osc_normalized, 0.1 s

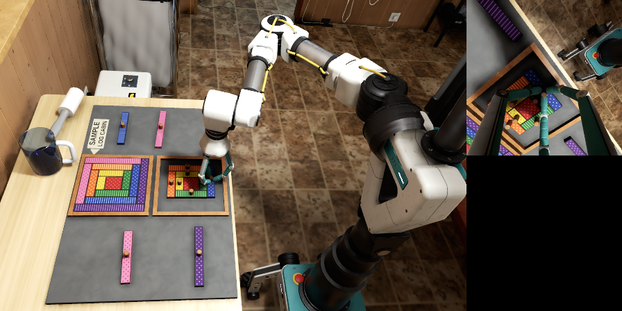R 448 -207 33, 0 1 -100, -38 93 1, 10, tips 0 -13 199, 10 5 199, -9 5 199. Base. Camera 530 456 953, -13 -63 -77, -99 7 11

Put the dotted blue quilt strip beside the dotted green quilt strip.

[0.000, 0.000, 0.000, 0.000, 0.000, 0.000, 0.91, 0.000, -0.009, 0.003, 0.013, 0.004, 0.003, -0.010, 0.004, 0.003, 0.000, 0.000, 0.000]
